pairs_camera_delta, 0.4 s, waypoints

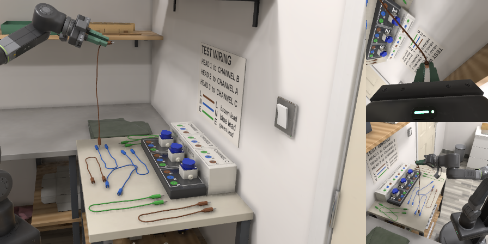R -292 -301 1458, 90 33 30, 15 -87 48, 12. Base. Camera 636, 4 -95 -31

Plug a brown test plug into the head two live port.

position x=+2 y=+1 z=-3 rotation rx=+0.0 ry=+0.5 rz=+0.2 grip=-12 | base forward=+0 left=+0 turn_left=+0.0
